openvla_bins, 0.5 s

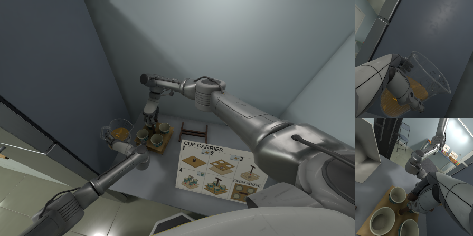R -138 21 812, -1 66 75, -43 68 -59, 5, tips 16 38 134, 24 56 134, 7 61 135, -11 62 132. L -342 90 806, -35 -51 79, 87 13 47, 104, tips 9 8 133, 25 -114 132, 7 -112 136, -11 -112 131. Base. Head -17 49. Camera 825, 0 -66 -76

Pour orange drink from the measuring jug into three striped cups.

128 128 128 128 128 128 0 129 133 126 127 124 127 127 127 128 128 128 128 135 132 137 116 95 155 220 127 128 128 128 128 128 128 128 128 128 128 128 128 128 128 128 128
